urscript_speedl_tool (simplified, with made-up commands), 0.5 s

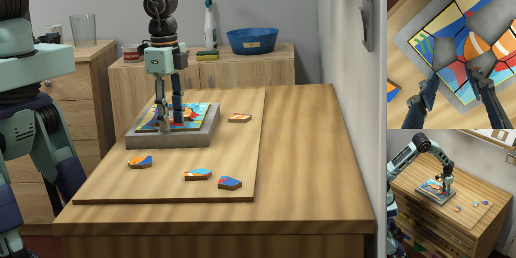R -85 419 1489, 0 100 0, 51 0 86, 51. Base. Camera 491, -2 29 96, 100 7 0

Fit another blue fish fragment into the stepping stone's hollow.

speedl(in_tool([0.000, 0.001, 0.001, 0.00, 0.00, 0.00]), a=5)
rq_move(133)
set_base([0.000, 0.000, 0.000])
